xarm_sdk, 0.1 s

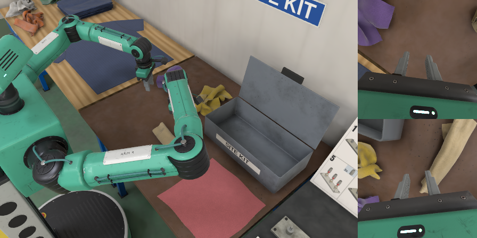R 592 -195 128, 13 0 -99, -87 -48 -11, 34. L 608 67 125, 9 -1 -100, -82 -56 -7, 36. Base. Camera 48 -882 1012, 43 56 -71, 78 -62 -2
right.set_servo_cartesian([592.3, -194.8, 128.4, -173.6, -3.6, -61.5])
right.set_gripper_position(259)
left.set_servo_cartesian([607.9, 67.3, 124.8, -175.9, -3.3, -55.9])
left.set_gripper_position(275)
base.move(0.0, 0.0, 0.0)

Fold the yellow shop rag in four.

right.set_servo_cartesian([591.7, -195.5, 128.7, -173.6, -3.6, -61.5])
left.set_servo_cartesian([607.2, 66.6, 125.2, -175.8, -3.3, -55.9])
base.move(0.1, 20.5, 0.0)
